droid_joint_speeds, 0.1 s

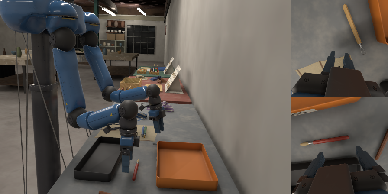R joints 34 9 106 0 -115 -34, 411 -438 857, 0 0 -100, 0 -100 0, 94. L joints -33 24 84 -8 -99 -1, 541 -43 860, 20 3 -98, -51 -85 -13, 27. Torso joints 668. Base. Camera 517 -1359 1342, -4 97 -22, 100 5 4

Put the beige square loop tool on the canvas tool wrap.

[0.00, 0.00, 0.00, 0.00, 0.00, 0.00, 0.00, -0.03, 0.28, -0.46, 0.02, 0.14, 0.66, 0.69, 0.000, 0.000, 0.000, 0.00]
